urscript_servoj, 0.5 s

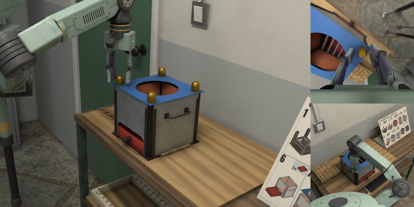R joints 74 117 -60 110 -54 106 157, 591 -55 223, 0 0 -100, -95 31 0, 44. Torso joints 605. Base. Camera 691 -1162 600, 1 92 -39, 100 0 4
servoj([1.2856, 2.0374, -1.0441, 1.9159, -0.9349, 1.8428, 2.7329])
rq_move(161)
set_torso([0.605])
set_base([0.000, 0.000, 0.0000])

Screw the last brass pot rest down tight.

servoj([1.2419, 2.0710, -0.9885, 1.8341, -0.8984, 1.9175, 2.7513])
